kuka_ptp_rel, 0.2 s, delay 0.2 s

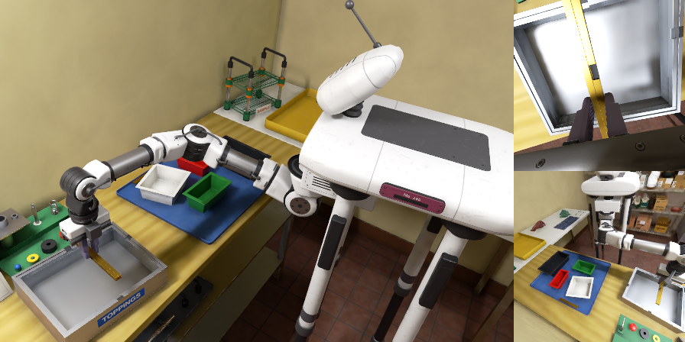R joints -5 107 -92 72 -72 93 94, 691 412 171, -1 1 -100, -29 -96 -1, 16. Torso joints 639. Base. Camera 70 1000 1039, 25 -77 -58, -92 -38 11

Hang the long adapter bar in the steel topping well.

PTP_REL {A1 -3.55, A2 -2.58, A3 -3.92, A4 -5.25, A5 -0.30, A6 3.56, A7 -2.46}
GRIP(0.0)
